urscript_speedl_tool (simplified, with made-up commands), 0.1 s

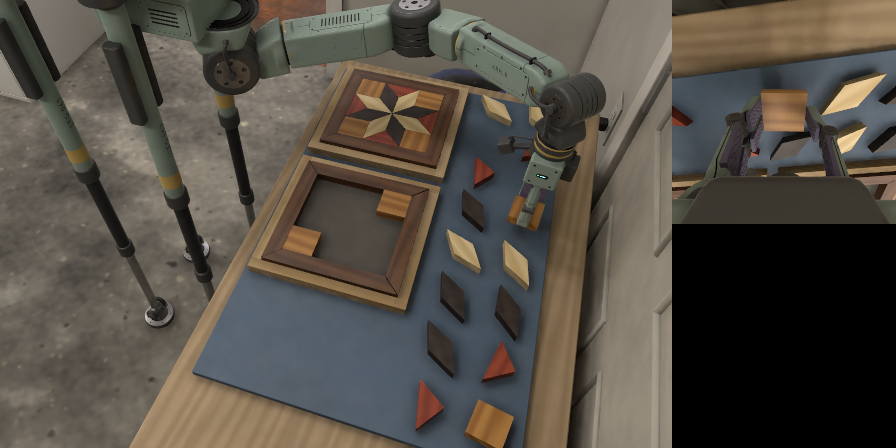R 350 805 661, 0 100 0, -43 0 -90, 54. Base. Camera 878, 0 79 61, 100 0 0

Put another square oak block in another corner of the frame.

speedl(in_tool([-0.069, 0.063, -0.050, -0.01, 0.00, -0.10]), a=5)
rq_move(147)
set_base([0.000, 0.000, 0.00])
